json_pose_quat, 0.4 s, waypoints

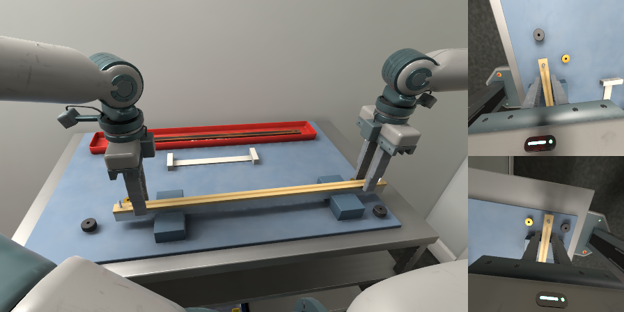R 496 -141 72, 0 0 -100, -100 -9 0, 30. L 448 366 71, 0 0 -100, 100 9 0, 26. Base. Camera 35 223 479, 81 -9 -58, -8 -100 3
{"right": {"position": [0.496, -0.141, 0.072], "rotation": [0.002, 0.739, -0.674, 0.001], "gripper": 0.030}, "left": {"position": [0.448, 0.366, 0.071], "rotation": [0.001, 0.673, 0.740, 0.001], "gripper": 0.026}, "base": [0.000, 0.000, 0.000]}

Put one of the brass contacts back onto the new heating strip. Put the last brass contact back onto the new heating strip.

{"right": {"position": [0.496, -0.141, 0.077], "gripper": 0.034}, "left": {"position": [0.448, 0.366, 0.077], "rotation": [0.001, 0.673, 0.740, 0.000], "gripper": 0.034}}
